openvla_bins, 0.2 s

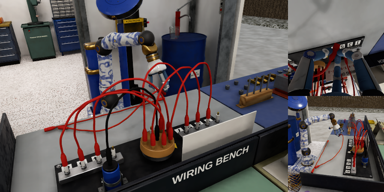R 93 -26 1021, 33 93 17, 90 -25 -34, 8, tips 0 -18 145, 8 7 144, -3 7 142. Base. Camera 592, -4 -89 -45

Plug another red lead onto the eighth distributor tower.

115 131 102 107 109 127 36 128 129 127 129 127 129 127 128 128 128 128 128
